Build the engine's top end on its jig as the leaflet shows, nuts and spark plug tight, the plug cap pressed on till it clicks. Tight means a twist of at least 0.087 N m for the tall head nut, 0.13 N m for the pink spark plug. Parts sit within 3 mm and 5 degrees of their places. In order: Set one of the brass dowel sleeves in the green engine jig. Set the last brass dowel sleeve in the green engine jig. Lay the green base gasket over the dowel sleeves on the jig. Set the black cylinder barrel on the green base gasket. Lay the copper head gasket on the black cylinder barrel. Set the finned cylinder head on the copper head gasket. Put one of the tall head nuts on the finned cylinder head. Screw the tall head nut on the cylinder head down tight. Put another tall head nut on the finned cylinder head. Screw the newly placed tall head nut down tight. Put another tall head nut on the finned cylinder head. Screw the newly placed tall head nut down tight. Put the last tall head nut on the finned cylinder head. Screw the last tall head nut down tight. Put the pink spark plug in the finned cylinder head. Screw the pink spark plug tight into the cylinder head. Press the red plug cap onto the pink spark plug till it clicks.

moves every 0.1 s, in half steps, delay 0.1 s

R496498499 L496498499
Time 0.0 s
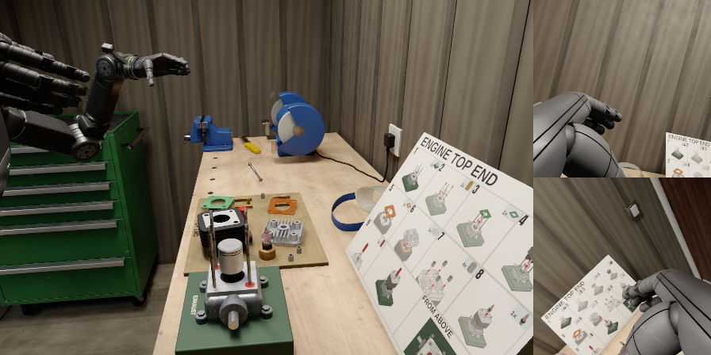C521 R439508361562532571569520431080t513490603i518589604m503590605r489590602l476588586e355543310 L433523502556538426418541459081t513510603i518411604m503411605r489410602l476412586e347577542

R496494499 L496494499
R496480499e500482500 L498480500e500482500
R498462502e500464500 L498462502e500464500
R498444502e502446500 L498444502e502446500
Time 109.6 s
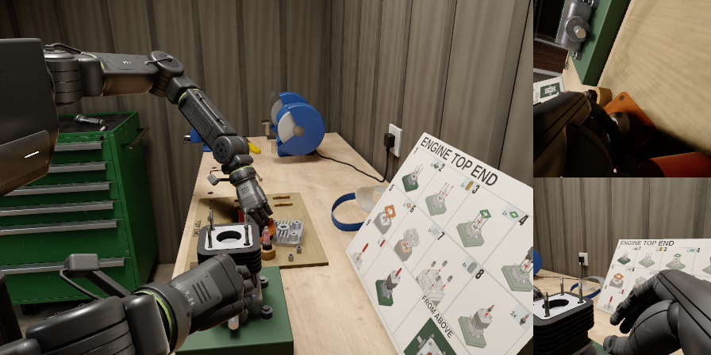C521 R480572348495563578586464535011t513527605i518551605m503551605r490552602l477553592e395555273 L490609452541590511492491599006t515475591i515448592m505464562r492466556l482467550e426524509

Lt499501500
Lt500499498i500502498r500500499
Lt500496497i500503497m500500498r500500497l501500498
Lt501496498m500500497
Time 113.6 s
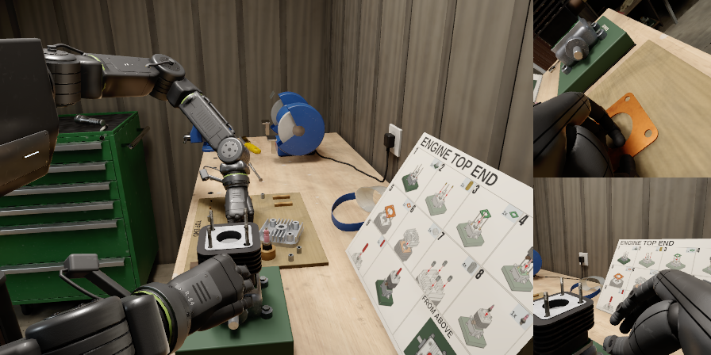C521 R480572348495563578586464535011t513527605i518551605m503551605r490552602l477553592e395555273 L474614450500600500487500599005t515474590i515450592m505463554r491465549l482466544e427526509

Lt500502500i500498500
Lt500503500i499497500
Lt500506501i499493500m500501503r500500502l500500501
Lt500503500m500500505
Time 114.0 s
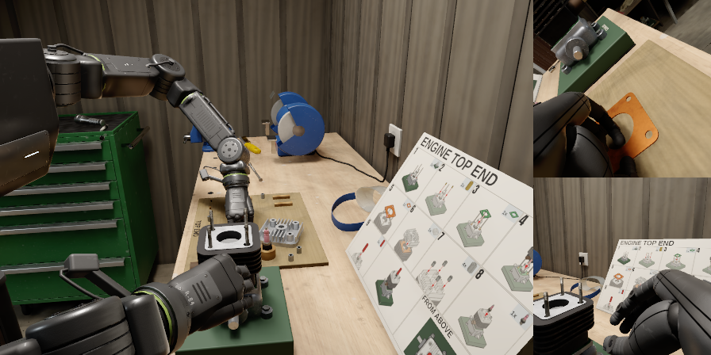C521 R480572348495563578586464535011t513527605i518551605m503551605r490552602l477553592e395555273 L474614450500600500487500599009t514477590i515448592m505463554r491465549l482466544e427526509

Lm500501506r500501505l500501504
hold
Lm500500503r500500504
Lr500500502l500500501
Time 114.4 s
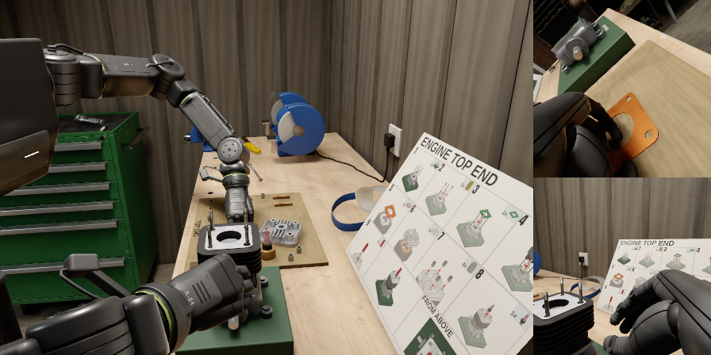C521 R480572348495563578586464535011t513527605i518551605m503551605r490552602l477553592e395555273 L474614450500600500487500599014t514479590i514443592m505464561r491466553l482467548e427526509

Ll500500501
L498492500r500500501l500500501
L498480500
L496466497l501500501
L498454491e493480507
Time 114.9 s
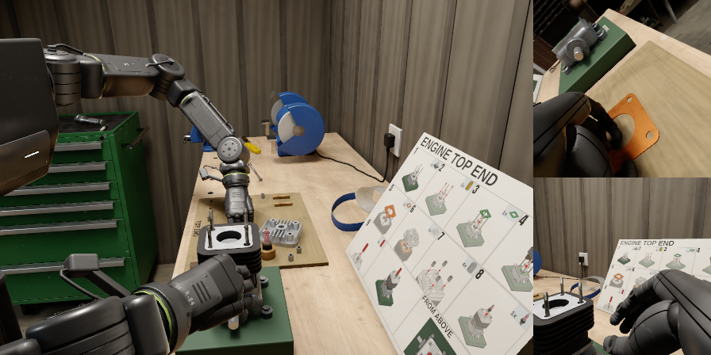C521 R480572348495563578586464535011t513527605i518551605m503551605r490552602l477553592e395555273 L474612450500600500487500599014t514479590i514442592m505463562r491466555l482467549e425525510

L496446481
L496440469498500502500
L495444464
L496452467
